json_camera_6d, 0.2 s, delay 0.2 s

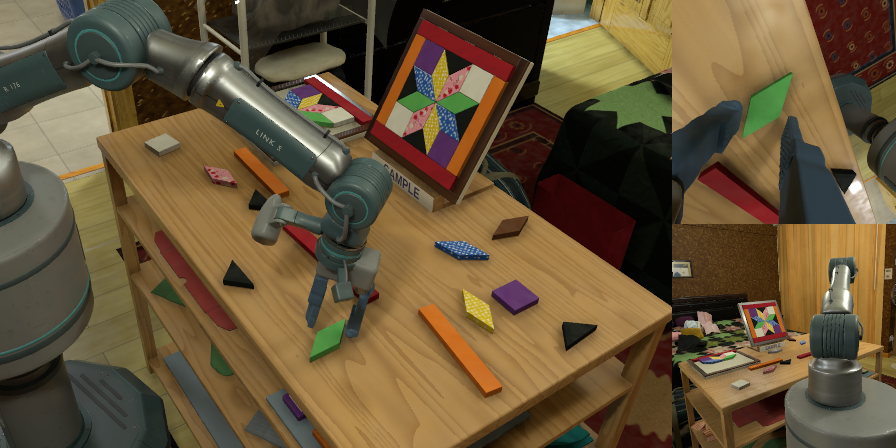R -29 143 1126, -24 74 63, -95 -31 0, 47. Base. Camera 840, 2 -79 -61
{"arm": {"position": [-0.029, 0.143, 1.126], "rotation": [-0.190, 0.598, -0.778, -0.952, -0.307, -0.003], "gripper": 0.047}, "base": [0.000, 0.000, 0.000]}

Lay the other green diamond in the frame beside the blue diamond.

{"arm": {"position": [-0.029, 0.159, 1.140], "rotation": [-0.190, 0.598, -0.779, -0.952, -0.306, -0.002], "gripper": 0.047}, "base": [0.000, 0.000, 0.000]}
